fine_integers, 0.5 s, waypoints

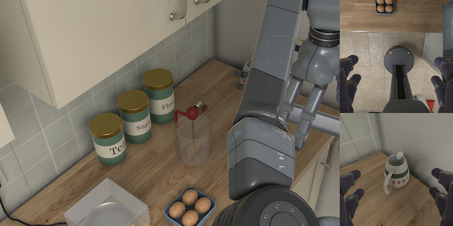R 817 -394 118, 67 -55 -50, -64 -77 0, 145, tips 22 -82 176, 22 82 176, -22 82 176, -22 -82 176. L 431 63 472, 0 0 -100, 0 -100 0, 151, tips 22 88 176, 22 -88 176, -22 -88 176, -22 88 176. Camera 169 735 1093, 53 -53 -66, -75 -66 -7
81747,-39386,11769,23142,-8389,13388,14479,2211,-8215,17623,2211,8184,17603,-2211,8183,17603,-2211,-8184,17603,43126,6311,47248,31416,5,-11,15130,2211,8759,17590,2211,-8759,17590,-2211,-8760,17589,-2211,8766,17586

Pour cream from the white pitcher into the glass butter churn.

82868,-40376,10298,23148,-8337,13369,12037,2211,-6948,17633,2211,6916,17613,-2211,6916,17613,-2211,-6917,17612,43125,6298,47257,31415,5,-9,15130,2211,8759,17590,2211,-8759,17590,-2211,-8760,17589,-2211,8766,17586
